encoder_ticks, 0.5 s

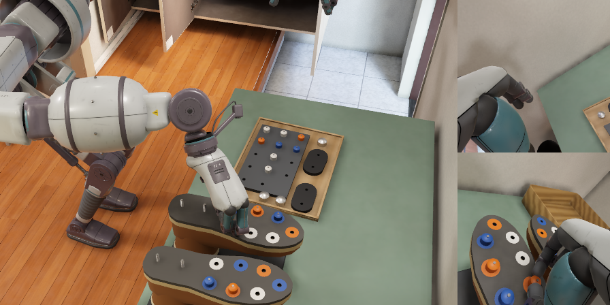R joints -7 103 47 99 64 -78 72, 732 -639 172, 1 0 -100, 65 -76 1, 3, tips 24 41 132, 27 73 135, 9 55 78. L joints 142 27 -75 100 71 -98 70, 760 -24 346, 0 0 -100, -100 0 0, 119, tips 22 14 152, 30 -130 154, 6 -130 154. Torso joints 271. Base. Camera 922 -1332 1052, -19 70 -69, 97 26 0
1973,3218,2581,3179,2782,1164,2865,3,24,41,132,27,73,135,9,55,78,3659,2355,1191,3191,2861,939,2843,119,22,14,152,30,-130,154,6,-130,154,271,0,0,2048

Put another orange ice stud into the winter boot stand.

1970,3217,2578,3181,2780,1169,2869,0,24,41,132,27,72,134,9,55,78,3659,2355,1191,3191,2861,939,2843,119,22,14,152,30,-130,154,6,-130,154,271,0,0,2048
